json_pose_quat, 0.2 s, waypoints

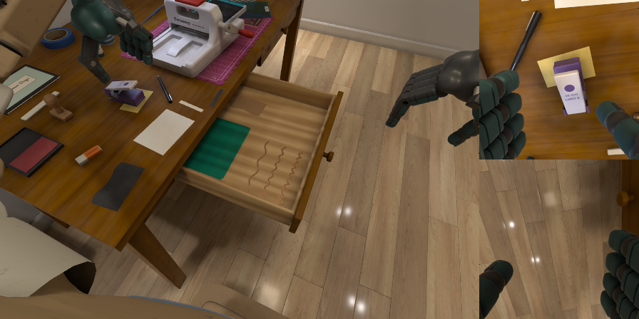R 685 -195 836, 1 10 -99, 16 98 10, 114, tips 0 -71 181, 43 68 184, 14 68 184, -14 68 184, -43 68 184. L 537 581 873, 9 12 -99, -99 15 -7, 91, tips 0 60 181, 43 -57 184, 14 -57 184, -14 -57 184, -43 -57 184. Camera 111 34 1272, 53 24 -81, 41 -91 0
{"right": {"position": [0.685, -0.195, 0.836], "rotation": [0.003, 0.083, 0.995, 0.052], "gripper": 0.114, "thumb": [0.000, -0.071, 0.181], "index": [0.043, 0.068, 0.184], "middle": [0.014, 0.068, 0.184], "ring": [-0.014, 0.068, 0.184], "little": [-0.043, 0.068, 0.184]}, "left": {"position": [0.537, 0.581, 0.873], "rotation": [0.073, -0.654, 0.753, 0.014], "gripper": 0.091, "thumb": [0.000, 0.060, 0.181], "index": [0.043, -0.057, 0.184], "middle": [0.014, -0.057, 0.184], "ring": [-0.014, -0.057, 0.184], "little": [-0.043, -0.057, 0.184]}}

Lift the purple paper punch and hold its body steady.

{"right": {"position": [0.684, -0.194, 0.836], "gripper": 0.115, "thumb": [0.000, -0.072, 0.181], "index": [0.043, 0.069, 0.184], "middle": [0.014, 0.069, 0.184], "ring": [-0.014, 0.069, 0.184], "little": [-0.043, 0.069, 0.184]}, "left": {"position": [0.529, 0.578, 0.868], "rotation": [0.060, -0.701, 0.711, 0.013], "gripper": 0.092, "thumb": [0.000, 0.060, 0.180]}}
